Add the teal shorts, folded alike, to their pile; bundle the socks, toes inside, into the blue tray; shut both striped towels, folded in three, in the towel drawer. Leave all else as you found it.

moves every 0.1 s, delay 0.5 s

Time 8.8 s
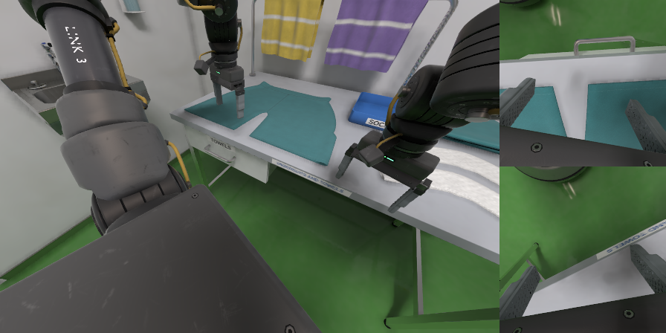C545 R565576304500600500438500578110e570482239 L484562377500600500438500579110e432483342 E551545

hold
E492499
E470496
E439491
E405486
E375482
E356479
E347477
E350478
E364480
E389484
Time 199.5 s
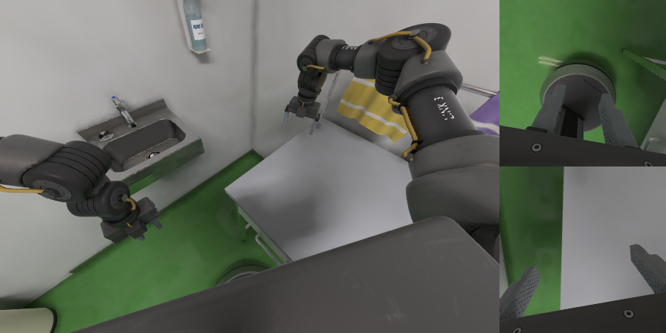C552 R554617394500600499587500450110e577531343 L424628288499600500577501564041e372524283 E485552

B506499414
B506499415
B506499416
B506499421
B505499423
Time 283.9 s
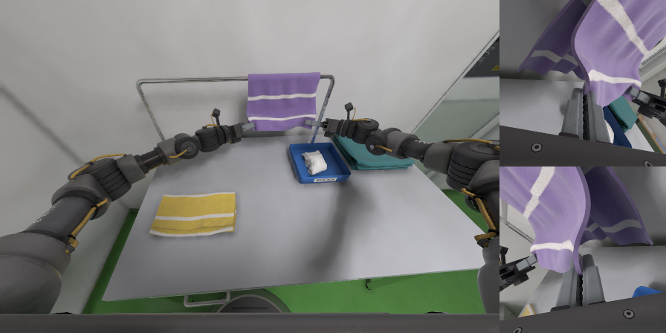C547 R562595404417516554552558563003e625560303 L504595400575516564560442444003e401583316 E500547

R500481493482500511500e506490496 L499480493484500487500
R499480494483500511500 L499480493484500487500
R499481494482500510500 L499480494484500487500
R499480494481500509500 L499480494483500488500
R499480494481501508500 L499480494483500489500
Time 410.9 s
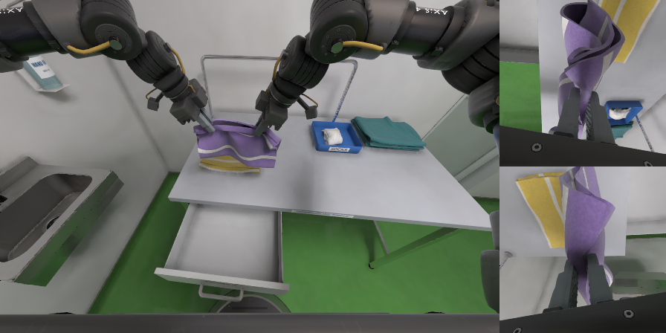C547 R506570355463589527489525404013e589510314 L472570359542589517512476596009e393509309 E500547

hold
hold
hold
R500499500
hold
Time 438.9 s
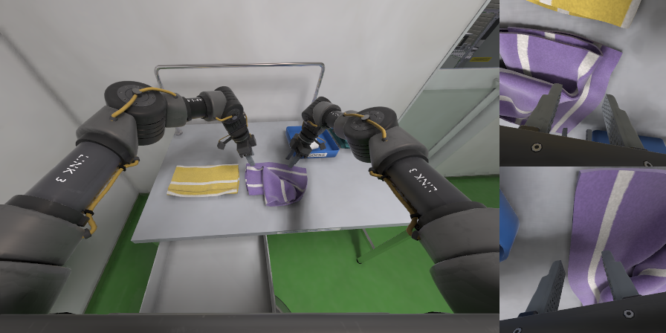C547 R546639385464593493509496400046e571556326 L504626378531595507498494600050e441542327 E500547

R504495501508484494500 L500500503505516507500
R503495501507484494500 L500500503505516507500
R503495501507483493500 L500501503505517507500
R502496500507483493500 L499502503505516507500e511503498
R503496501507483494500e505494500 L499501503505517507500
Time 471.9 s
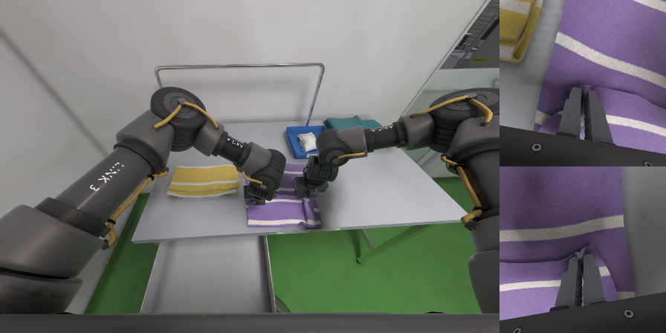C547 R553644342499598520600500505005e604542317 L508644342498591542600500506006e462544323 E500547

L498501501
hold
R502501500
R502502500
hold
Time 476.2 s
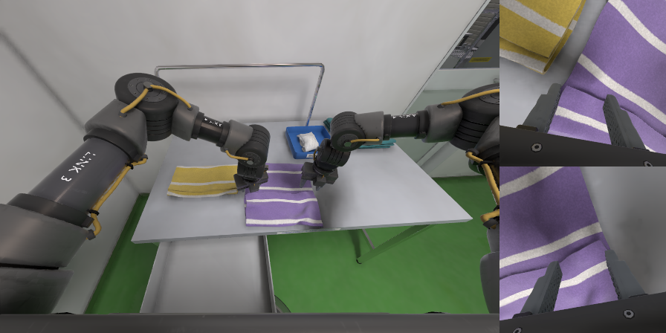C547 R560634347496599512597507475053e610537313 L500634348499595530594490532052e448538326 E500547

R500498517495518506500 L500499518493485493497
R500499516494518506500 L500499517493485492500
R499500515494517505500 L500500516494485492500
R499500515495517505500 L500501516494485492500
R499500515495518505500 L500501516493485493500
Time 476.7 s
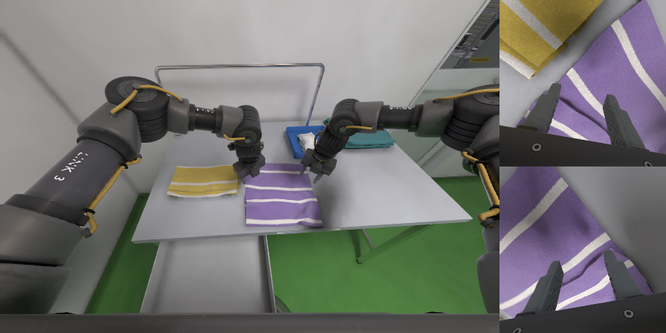C547 R560631355490599506585512449050e609538314 L501631357504598519583486554052e444540327 E500547

R500501515495518505500 L500500515493485493500
R500502515495518505500e494505504 L501501515493485493500
R500502515495518505500 L501502516493485492500
R500502515495518505497 L500503516493485492497
R499503515495518505500 L500504516493485493497
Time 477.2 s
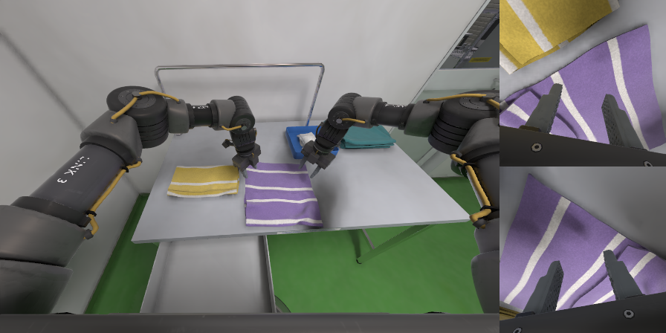C547 R560631363481598501565513425050e607542315 L501631365513599510564484575049e442544328 E500547

R499504516495518506500 L501503516494485493500
R500506516495517506500 L502504516493485493500
R500506516495518505500 L501505516493485493500
R499507515495518505500 L501506517493485493500e519512497
R500507515495517505500 L500507516494485493500e519514496
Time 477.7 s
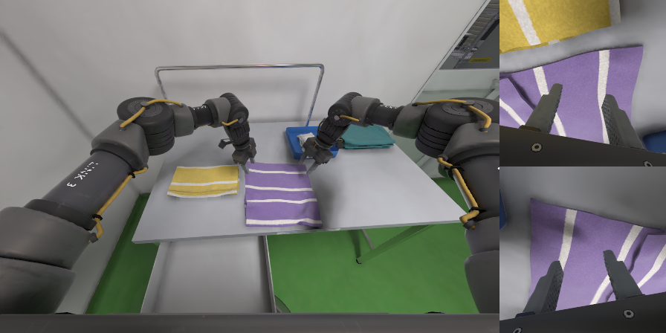C547 R560633371473596499537510408050e604546317 L501633373524597502541488591046e444550328 E500547

R500506512496514504500 L500506513495488494500e520514495
R500503509497510503500 L500504510496491495500
R500503504
R500501502499502501500
hold
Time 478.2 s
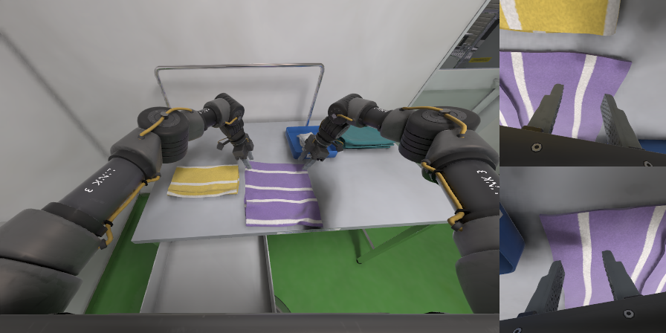C547 R560634378464593500507503400047e599550319 L502634381535594498516496599046e451554326 E500547

R500500500
hold
R501503499 L502503502
R503508500501500500500 L505509505
R504513501 L507513506501501500500
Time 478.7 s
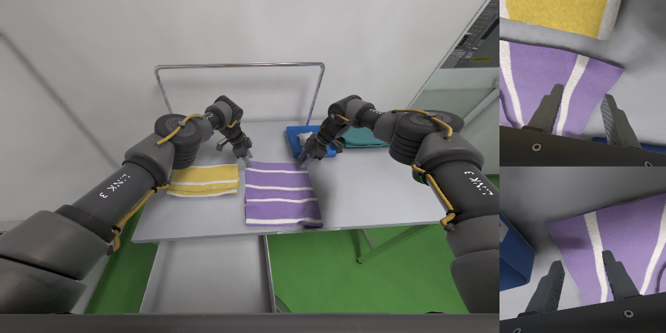C547 R560636382460592501495499400047e595554321 L502636384540591497505500600046e458558324 E500547

R504515502 L506515506501502500500
R502515501501499500500 L504516506
R500516501 L502517504500501500500e499514497
R500513501 L501513503501501500500
R500507501500499500500
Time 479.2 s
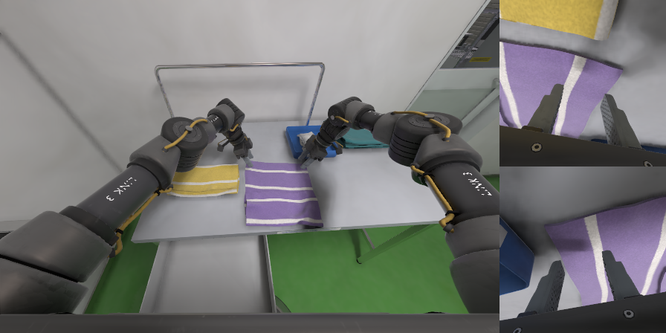C547 R561639382460592502495500400047e595556320 L503638386540591497506500600046e461561323 E500547

hold
R500500500500500500497
hold
hold
R500500500500500500509
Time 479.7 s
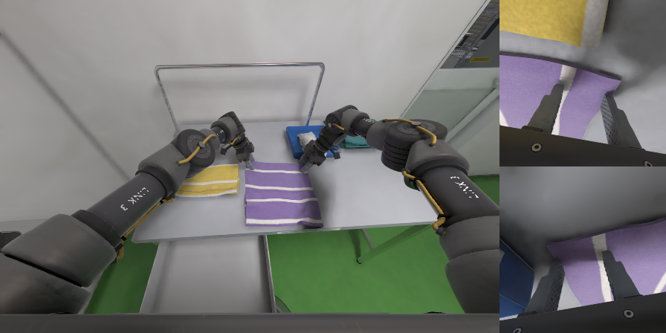C547 R561645382460592502496501400047e593560321 L504645387540592497508500600046e462567322 E500547

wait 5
R499501500 L501501500
R499502500 L501502500
R498504500 L501503500
R498504500 L501503500
R498505500 L502504500
hold
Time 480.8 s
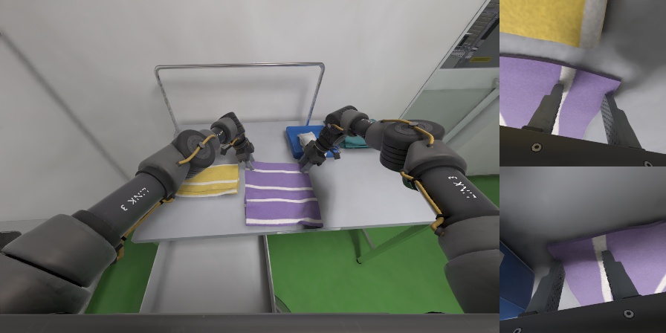C547 R561645382460592502497500400046e592560321 L504645387540592498508499600046e462567322 E500547

hold
L501504500
R499504499500500500495 L501505499499500500494
hold
R499505498500500500490 L501505498500500500492
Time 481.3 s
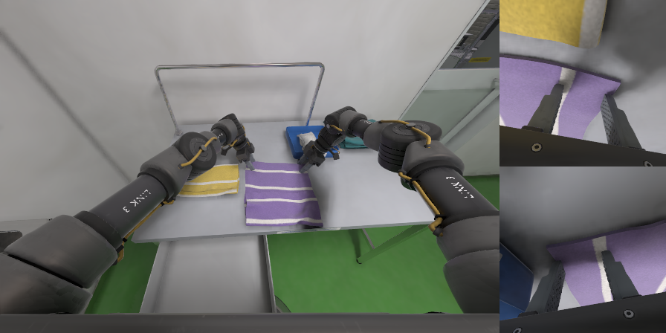C547 R561646383460592502497501400046e592561322 L505646388540592498508499600046e463568322 E500547

R499505498 L501505497
R500505498500500500497 L501505497500500500497
R500505497 L501505497
R500505498500500500497 L501505497499500500496
R500505497 L500505496
R500506497499500500495 L500505497499500500496
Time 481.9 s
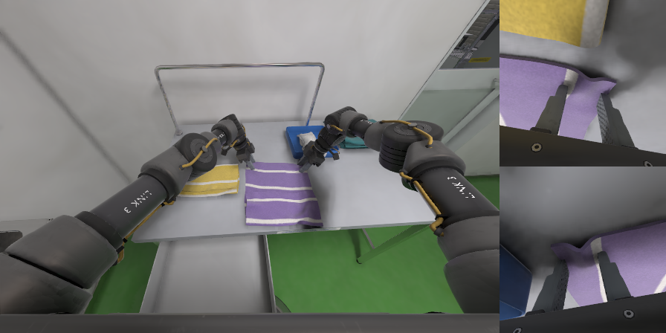C547 R561646382460592502497501400036e592561322 L505646388540592498508499600036e463568322 E500547

R500505497 L500505497
R500505498499500500497 L500505497500500500496
R500505497 L500505497
R500506497500500500495 L500505497499501500496
R500506497 L501505496
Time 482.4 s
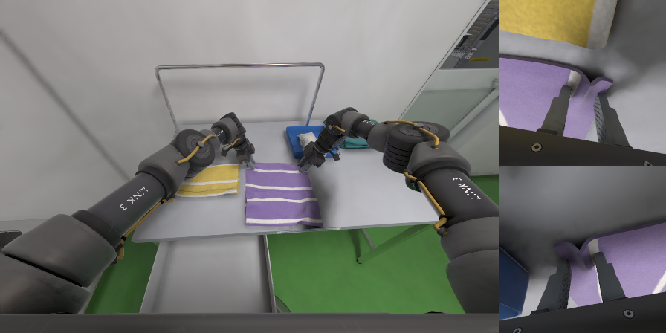C547 R561646381460592502497501400030e595561321 L505646387540591498507499600029e462567323 E500547

R500505497500500500497 L501506496499500500495
R500505497
R500506497499500500493 L500505496500500500494
R500506496499500500493 L500505495500500501494
R500506496 L499505495
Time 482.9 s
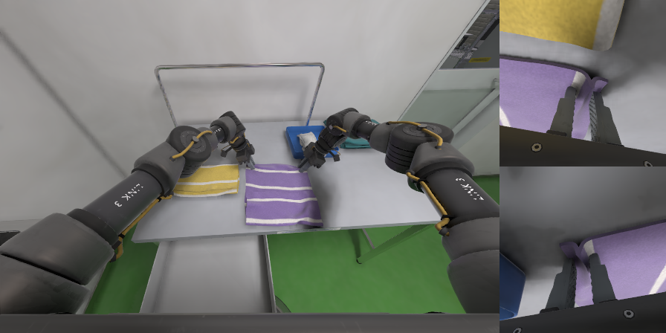C547 R560646380460591502497501400017e596561320 L505646386541591498508499600017e460565323 E500547

L500505497
hold
L500506498499500500490
R501505499
hold
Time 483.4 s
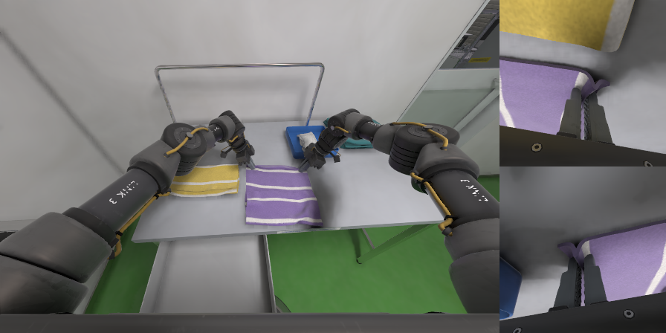C547 R560646379459591502497501400006e598561319 L505646384541591498508499600006e458564325 E500547

hold
R501499496 L500500497
R501493493500500500500 L500494494499500500500
R500484489501501500500 L500485490500500499500
R499476486502501501500 L499477487
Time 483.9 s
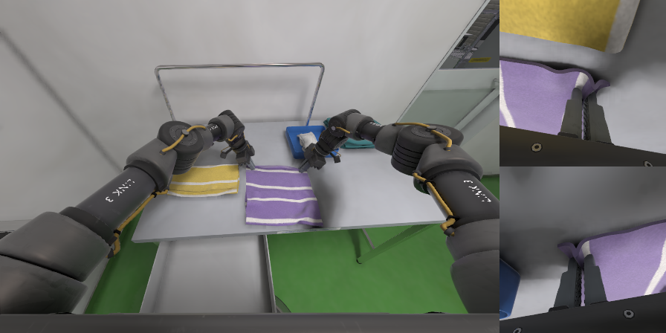C547 R560646379459591502497501400006e600561319 L505646384541591498507498600004e456563325 E500547

R499473483503501501500 L499472485502500498500
R499475482503500502500 L499473483503500497500
R500478481504500503500 L499475482504500496500
R499479481505500504500 L499477480504501496500
R499481480506500504500 L499479478505501496500
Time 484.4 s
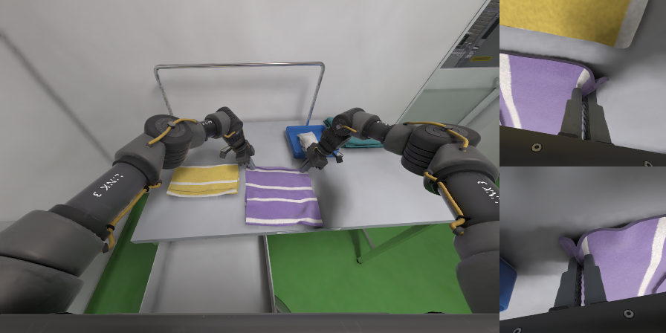C547 R560641374459591504496502400006e607558315 L505641380541591499507498600004e447557326 E500547

R499483479506499504500 L499481476506501495500
R500488477507499504500 L499486475507501495500
R499491476508499505500 L499490474508501495500
R499494474508499505500 L500493472508501495500
R499494473509499504500 L500493471509501495500e471504493
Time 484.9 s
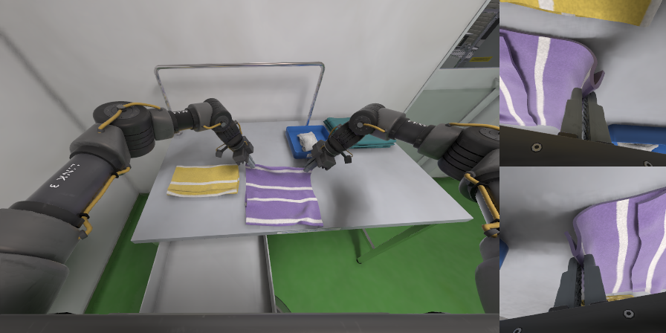C547 R560631366456589510495509401006e619556307 L504630372546589504507492599004e430552328 E500547

R499496473510499504500 L499496471509501495500e475505493
R499498474510498504500 L499499472510502495500e478506493
R499503475511498505500 L499504473510502495500e477515492
R499507476511498505500 L499508473511502494500e479520491
R500511476511498505500 L499511474511502494500e479525490
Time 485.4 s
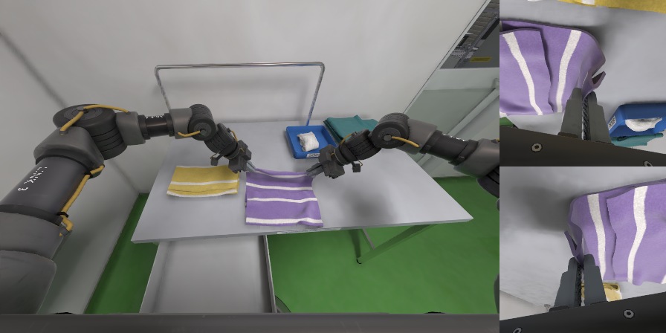C547 R559625353450583522496523403006e635558293 L504624358553583516507477597004e410552325 E500547

R499513477512497505500 L499514474511503494500
R499514478512497505500 L499515476511502495500
R499514478511498504500 L499515476511502495500
R499515479511498503500 L499516477511502496500
R499516479511498503500 L499517478511502496500
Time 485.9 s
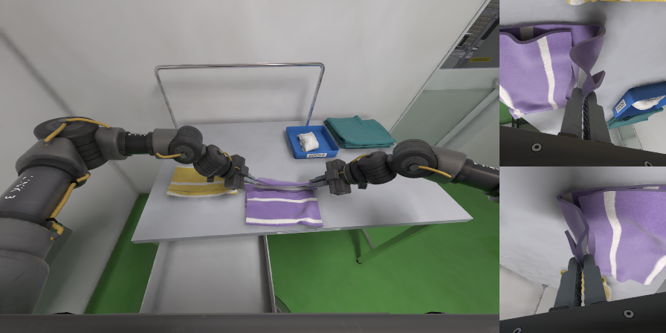C547 R559627341443575535496540408006e645562278 L503625345561574528507460591004e400559322 E500547

R499517480510498503500 L499518479510502496500
R500517481510498503500 L499519479510502496500
R500515485508498502500 L499516484508502497500
R500511490506499502500 L499512488506501498500
R500506495504500501500 L500506495504500499500
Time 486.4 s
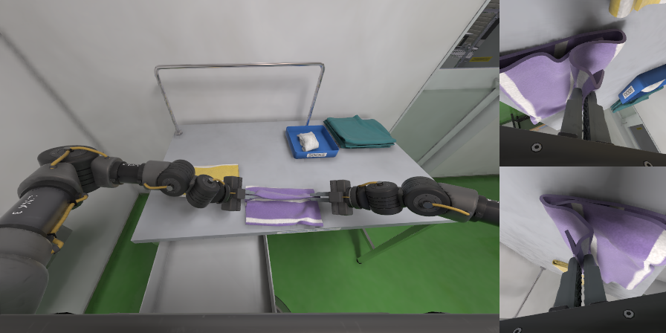C547 R558634331437563546497557418006e650569265 L502633333568563538506444583004e392576315 E500547

R500503498e500500500 L500503498502500499500
hold
hold
hold
hold
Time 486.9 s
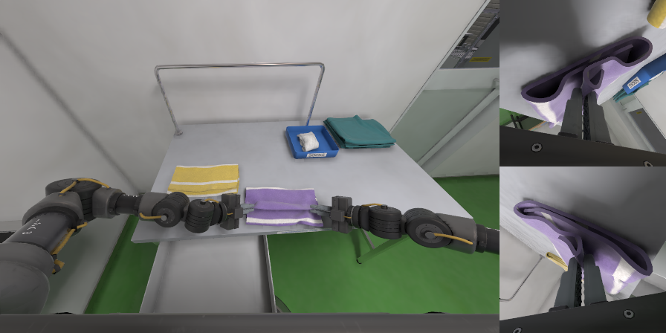C547 R558640325435556551497566425006e651573259 L502640327571556543506435576004e388590306 E500547

hold
L500499500
hold
L500499499
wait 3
R500496501500500500512 L500496502501500500513
R499492501500500501500 L500493503502500500500
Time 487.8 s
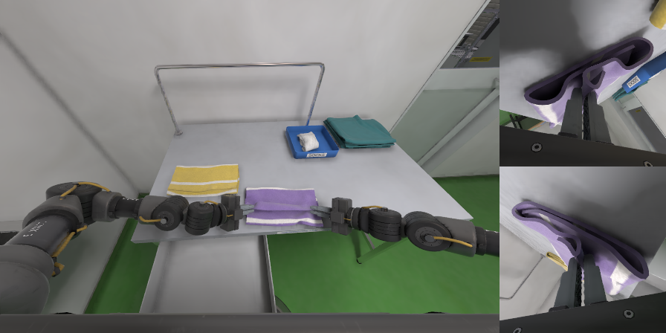C547 R558640324435555552497566425006e651573258 L502640326571555543505434575004e387592305 E500547

R499493501
R500497500
hold
hold
hold
hold
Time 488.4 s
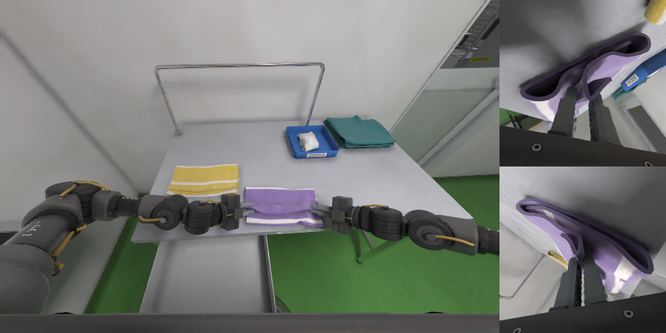C547 R558638325434555552496566425012e651572258 L502638327571555544505433574017e387591305 E500547

hold
R499499495501499500500 L500499495
R499499490501499501503 L500498489500500499503e498503497
R500497483500498502500 L500497483500501498500e495505494
R501496480500498503500 L499496479499502497504
R501493478499497503500 L498494477498502497500
R501491478497497503503 L498491478497502497500
R503488482495498502500 L498488481495502497500
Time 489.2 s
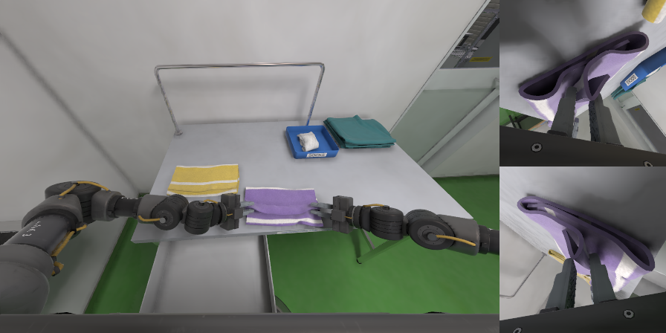C547 R557638324434554552497567426018e652572257 L502638326571554544505433574017e387592304 E500547

R505486485494498502500 L497486484493502498504
R507484489492498502500 L494484487492502498500
R507482492491498503500 L493482490491502499500
R506484495492499502500 L493483494492502499500
R504487496494499501503 L495487497494501499500
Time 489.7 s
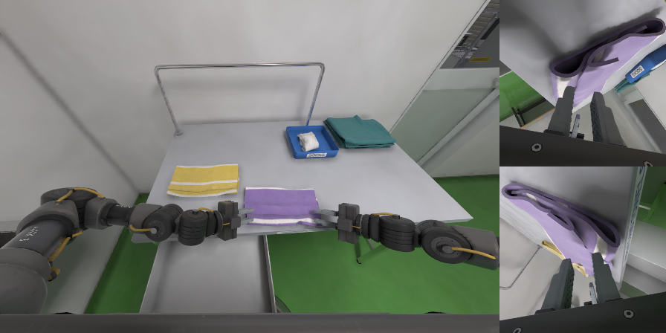C547 R558635314429552548497565424024e654568251 L501635316575552541504435576021e383593301 E500547

R503493498 L497494498
hold
L499499500
hold
hold
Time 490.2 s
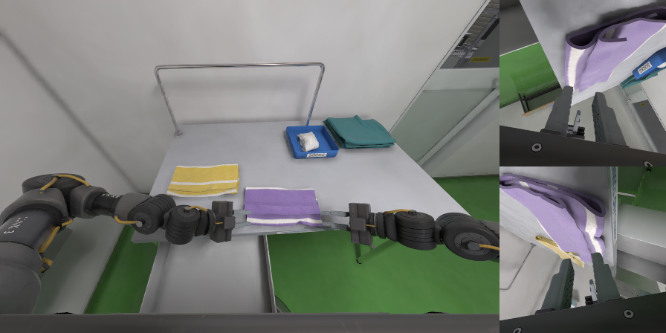C547 R561627310427555540496555416024e656561246 L499627311577555531505445584025e381581306 E500547

hold
hold
R499501505497501499497 L501501505497500502500
R499501511494502497495 L502502511494498504496e515471521
R498501519490503495500 L504502519491497507500e524459529
